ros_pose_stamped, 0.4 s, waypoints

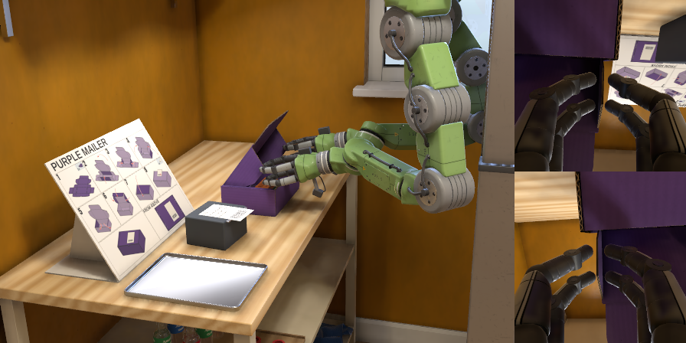R 476 -140 119, 97 0 -24, 1 100 3, 12, tips 18 -15 146, 18 13 146, -18 13 146, -18 -14 146. L 471 72 119, 97 3 -25, -4 100 -3, 13, tips 18 16 146, 18 -13 146, -18 -14 146, -18 14 146. Base. Camera -104 1612 656, 35 -89 -31, -93 -35 -4
right_pose: {position: {x: 0.4765, y: -0.1400, z: 0.1187}, orientation: {x: 0.013, y: 0.788, z: 0.009, w: 0.616}}
right_gripper: {position: 0.0121}
right_thumb: {thumb_x: 0.0183, thumb_y: -0.0154, thumb_z: 0.1459}
right_index: {index_x: 0.0184, index_y: 0.0127, index_z: 0.1458}
right_middle: {middle_x: -0.0184, middle_y: 0.0132, middle_z: 0.1459}
right_ring: {ring_x: -0.0184, ring_y: -0.0139, ring_z: 0.1457}
left_pose: {position: {x: 0.4709, y: 0.0718, z: 0.1189}, orientation: {x: -0.023, y: 0.790, z: 0.000, w: 0.612}}
left_gripper: {position: 0.0125}
left_thumb: {thumb_x: 0.0182, thumb_y: 0.0159, thumb_z: 0.1461}
left_index: {index_x: 0.0184, index_y: -0.0126, index_z: 0.1459}
left_middle: {middle_x: -0.0184, middle_y: -0.0138, middle_z: 0.1459}
left_ring: {ring_x: -0.0184, ring_y: 0.0139, ring_z: 0.1458}
base: {forward: 0.0000, left: 0.0000, turn_left: 0.000}

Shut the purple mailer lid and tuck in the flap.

right_pose: {position: {x: 0.4503, y: -0.1403, z: 0.1257}, orientation: {x: 0.013, y: 0.787, z: 0.009, w: 0.616}}
right_gripper: {position: 0.0250}
right_thumb: {thumb_x: 0.0183, thumb_y: -0.0204, thumb_z: 0.1463}
right_index: {index_x: 0.0184, index_y: 0.0201, index_z: 0.1466}
right_middle: {middle_x: -0.0184, middle_y: 0.0197, middle_z: 0.1468}
right_ring: {ring_x: -0.0184, ring_y: -0.0202, ring_z: 0.1468}
left_pose: {position: {x: 0.4454, y: 0.0715, z: 0.1247}, orientation: {x: -0.023, y: 0.790, z: 0.000, w: 0.612}}
left_gripper: {position: 0.0246}
left_thumb: {thumb_x: 0.0182, thumb_y: 0.0209, thumb_z: 0.1465}
left_index: {index_x: 0.0184, index_y: -0.0195, index_z: 0.1462}
left_middle: {middle_x: -0.0184, middle_y: -0.0196, middle_z: 0.1461}
left_ring: {ring_x: -0.0184, ring_y: 0.0192, ring_z: 0.1460}
base: {forward: 0.0000, left: -0.0001, turn_left: 0.000}
